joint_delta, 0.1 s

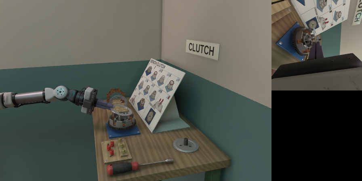R joints -98 83 90 126 67 24 -59, 725 90 111, 75 -60 -28, 20 -20 96, 1. Torso joints 572. Base. Camera 345 -682 464, 53 79 -31, 82 -57 -2

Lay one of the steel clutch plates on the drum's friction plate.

R492489521509508477493499 B500500500
